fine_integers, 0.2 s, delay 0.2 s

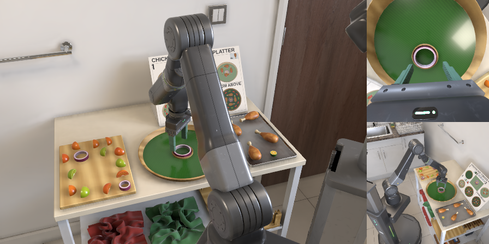R 435 -361 58, 1 0 -100, 0 100 0, 77. Base. Camera -109 560 866, 41 -72 -56, -87 -49 -1
43456,-36148,5751,-5,31364,-58,7723,0,0,0

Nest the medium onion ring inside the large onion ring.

51299,-30824,7048,-6,31385,-20,6623,-3,-3,1
